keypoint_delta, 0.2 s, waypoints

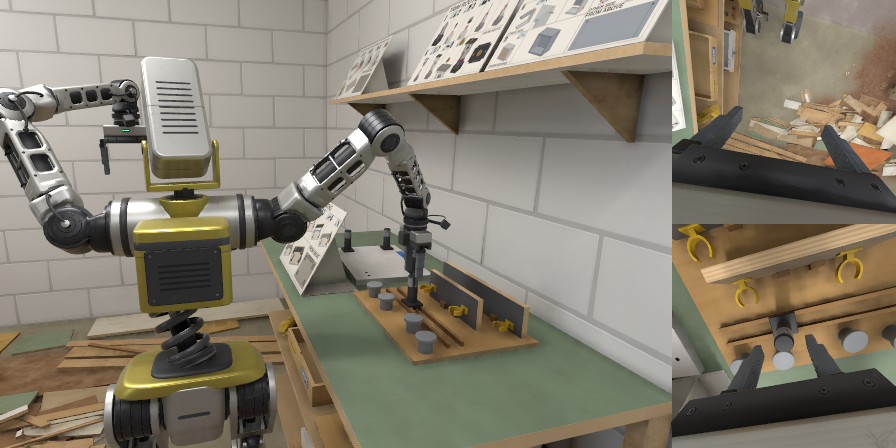R 225 401 1187, 0 100 0, 28 0 -96, 58. L -569 125 1214, 0 100 0, -96 0 -28, 110. Base. Camera 1371, 0 22 98, 100 -1 0

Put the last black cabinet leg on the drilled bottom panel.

R499531501500501499500500499 L500500499 B501500500
